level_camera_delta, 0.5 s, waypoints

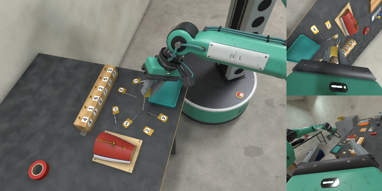R -214 405 808, 40 7 -91, -91 16 -38, 110. L -54 571 389, -52 84 -17, -80 -54 -26, 24. Camera 1514, -10 83 54, 99 12 0

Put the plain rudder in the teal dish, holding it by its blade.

R500500500500500500500 L542543576446540481476
